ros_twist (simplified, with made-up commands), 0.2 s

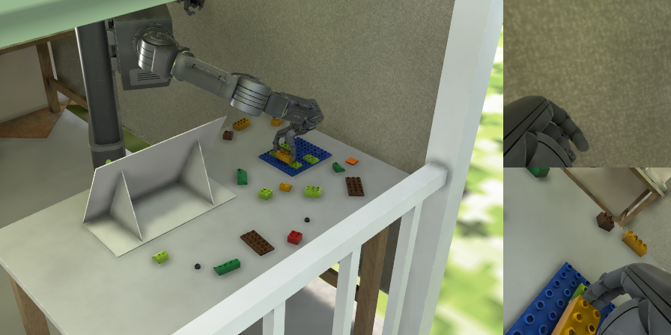R 461 -210 33, 2 -4 -100, -48 88 -4, 58, tips 13 3 105, 20 73 105, 5 73 105, -9 35 47, -18 35 43. L 300 559 273, 31 15 -94, -85 -39 -34, 9, tips 14 -24 91, 14 -55 92, 5 -37 62, -8 -34 56, -18 -33 50. Base. Camera -37 -1831 1077, 19 82 -55, 97 -23 0

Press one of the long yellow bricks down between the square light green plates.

right_twist: {linear: {x: 0.005, y: 0.003, z: -0.004}, angular: {x: 0.09, y: 0.03, z: 0.01}}
right_gripper: {position: 0.043}
right_thumb: {thumb_x: 0.000, thumb_y: 0.000, thumb_z: 0.000}
right_index: {index_x: 0.000, index_y: 0.000, index_z: 0.000}
right_middle: {middle_x: 0.000, middle_y: 0.000, middle_z: 0.000}
right_ring: {ring_x: 0.000, ring_y: 0.000, ring_z: 0.000}
right_little: {little_x: 0.000, little_y: 0.000, little_z: 0.000}
left_twist: {linear: {x: 0.000, y: 0.000, z: 0.000}, angular: {x: 0.00, y: 0.00, z: 0.00}}
left_gripper: {position: 0.008}
left_thumb: {thumb_x: 0.000, thumb_y: 0.000, thumb_z: 0.000}
left_index: {index_x: 0.000, index_y: 0.000, index_z: 0.000}
left_middle: {middle_x: 0.000, middle_y: 0.000, middle_z: 0.000}
left_ring: {ring_x: 0.000, ring_y: 0.000, ring_z: 0.000}
left_little: {little_x: 0.000, little_y: 0.000, little_z: 0.000}
cmd_vel: {linear: {x: 0.000, y: 0.000}, angular: {z: 0.00}}
